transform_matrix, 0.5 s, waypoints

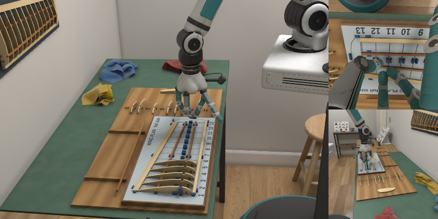R 376 274 93, -2 0 -100, 64 76 -1, 12, tips 0 -14 147, 109 -35 133, 8 12 146, -8 11 146, -112 -36 129. Base. Camera -86 1622 840, 34 -82 -46, -93 -36 -5
matrix: -0.765 0.644 -0.019 0.376 0.644 0.765 0.002 0.274 0.015 -0.011 -1.000 0.093; gripper: 0.012; thumb: 0.000 -0.014 0.147; index: 0.109 -0.035 0.133; middle: 0.008 0.012 0.146; ring: -0.008 0.011 0.146; little: -0.112 -0.036 0.129
base: 0.000 0.000 0.000

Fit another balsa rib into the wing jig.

matrix: -0.300 0.954 -0.018 0.407 0.953 0.301 0.031 0.136 0.035 -0.007 -0.999 0.085; index: 0.112 -0.036 0.129; little: -0.113 -0.036 0.129
